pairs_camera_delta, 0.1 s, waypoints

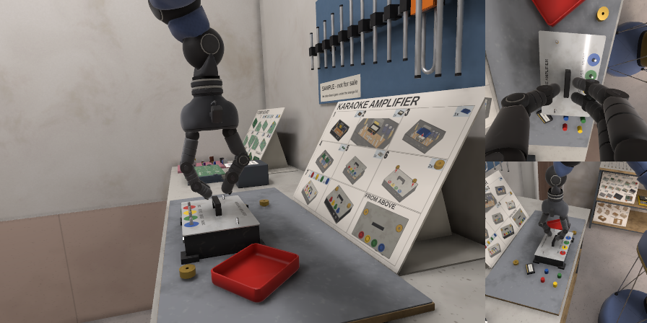R -54 48 601, 7 98 16, -97 10 -20, 20, tips 0 -22 176, 15 20 178, -15 20 178. Base. Camera 252, -7 -98 -16

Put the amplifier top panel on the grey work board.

position x=+0 y=+6 z=+1 rotation rx=+0.0 ry=-0.3 rz=-0.4 grip=+1 thumb thumb_x=+0 thumb_y=+0 thumb_z=+0 index index_x=+0 index_y=+0 index_z=+0 middle middle_x=+0 middle_y=+0 middle_z=+0 | base forward=+0 left=+0 turn_left=+0.0
